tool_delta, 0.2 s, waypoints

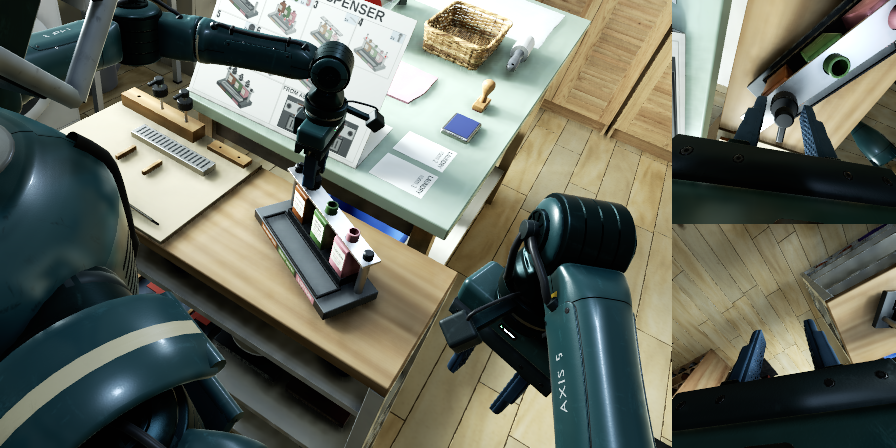R 225 460 279, 0 100 0, -66 0 75, 46. L 59 595 744, 0 100 1, -36 1 -93, 40. Base. Camera 1536, 11 69 72, 99 -16 0

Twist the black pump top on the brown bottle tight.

R500500500 L500500514500500501500 B500500500
